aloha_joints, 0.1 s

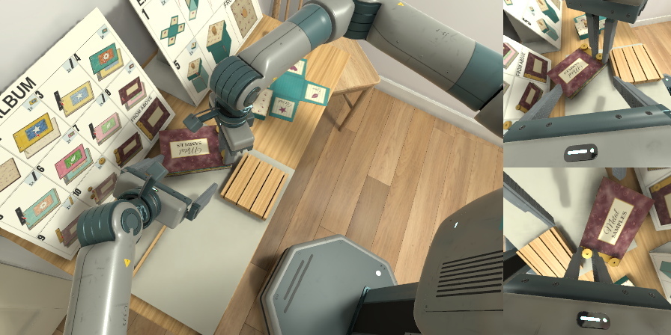R joints 83 22 -88 100 -97 91 24, 586 -43 47, 0 0 -100, 81 -59 0, 24. L joints 77 43 -87 99 -71 48 -44, 629 63 67, 4 -72 -69, -100 -6 0, 128. Torso joints 640. Base. Camera 433 277 732, 11 -42 -90, -86 -50 13
[1.347, 0.748, -1.524, 1.719, -1.233, 0.832, -0.762, 1.00, 1.451, 0.377, -1.531, 1.737, -1.687, 1.581, 0.421, 0.19, 0.640, 0.000, 0.000, 0.000]

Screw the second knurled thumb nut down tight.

[1.348, 0.747, -1.524, 1.719, -1.234, 0.832, -0.761, 1.00, 1.455, 0.383, -1.536, 1.735, -1.683, 1.577, 0.264, 0.00, 0.640, 0.000, 0.000, 0.000]
